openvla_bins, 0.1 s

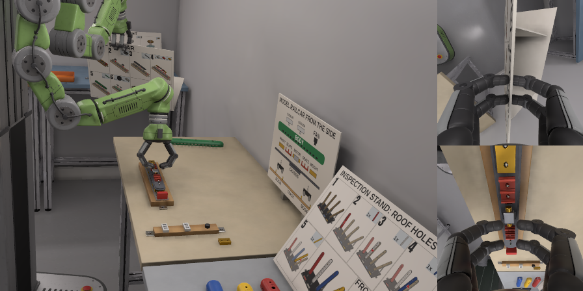R -202 78 1593, -3 100 5, 96 2 27, 19, tips 18 -17 131, 18 18 131, -18 17 130, -18 -18 130. L -428 -433 2188, -1 78 62, 24 -60 76, 0, tips 18 6 130, 18 -8 129, -18 -9 129, -18 6 130. Base. Camera 681, 9 -94 -33

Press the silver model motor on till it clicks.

128 128 128 128 128 128 24 128 128 128 128 127 128 128 127 128 128 129 128 128 128 128 128 128 128 0 128 128 128 128 128 128 128 128 128 128 128 128 128 128 128
